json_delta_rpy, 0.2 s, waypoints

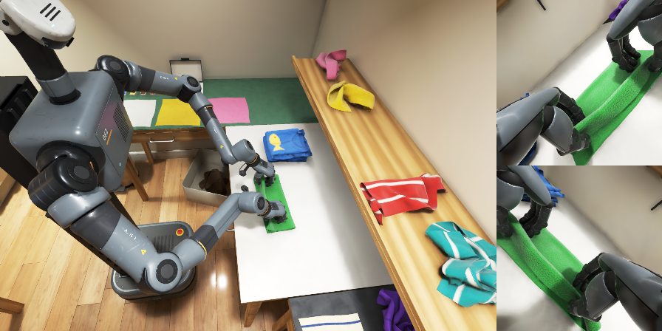R 621 -127 826, 0 0 -100, 98 20 0, 23, tips 17 24 123, 25 64 125, 6 64 124, -14 64 121. L 620 45 826, 0 0 -100, -98 18 0, 21, tips 17 -25 124, 25 -63 125, 6 -61 125, -14 -64 121. Base. Camera 413 -574 1721, 13 63 -77, 99 -14 5

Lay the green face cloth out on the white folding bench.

{"right": {"position": {"x": -0.3, "y": -2.0, "z": 0.0}, "rotation": {"roll": 0.0, "pitch": -0.2, "yaw": -0.1}, "grip": 0.15, "thumb": {"thumb_x": -1.0, "thumb_y": 4.0, "thumb_z": 0.0}, "index": {"index_x": -1.0, "index_y": -6.0, "index_z": -0.5}, "middle": {"middle_x": 0.0, "middle_y": -5.0, "middle_z": 0.0}, "ring": {"ring_x": 0.0, "ring_y": -5.0, "ring_z": 0.0}}, "left": {"rotation": {"roll": 0.0, "pitch": 0.1, "yaw": 0.5}, "grip": 0.12, "thumb": {"thumb_x": 0.0, "thumb_y": -5.1, "thumb_z": 0.0}, "index": {"index_x": 0.0, "index_y": 5.0, "index_z": 0.0}, "middle": {"middle_x": 0.0, "middle_y": 6.0, "middle_z": -0.6}, "ring": {"ring_x": 0.0, "ring_y": 5.0, "ring_z": 0.0}}}
